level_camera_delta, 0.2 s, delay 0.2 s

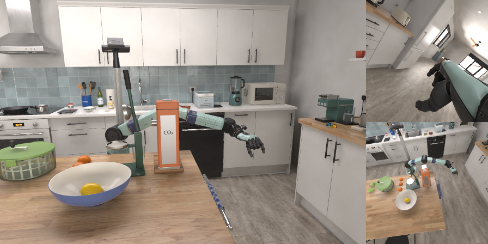R 407 467 1288, 31 87 -39, 54 -50 -68, 47, tips 15 4 124, 15 89 125, 6 43 74, -10 40 66, -21 39 60. Camera 1396, 0 22 98, 100 1 0

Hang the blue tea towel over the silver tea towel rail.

done
